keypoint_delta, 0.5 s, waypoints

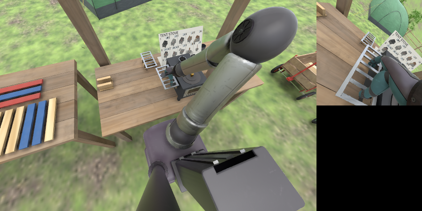R 80 623 521, 1 100 1, -33 -1 94, 87, tips 15 -4 124, 24 98 125, 6 98 126, -10 41 63, -22 40 56. Base. Camera 802, 0 90 44, 100 0 0

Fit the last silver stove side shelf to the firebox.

R478462540498499504501499495t500499500i500501500m500500500r500499503l500500503
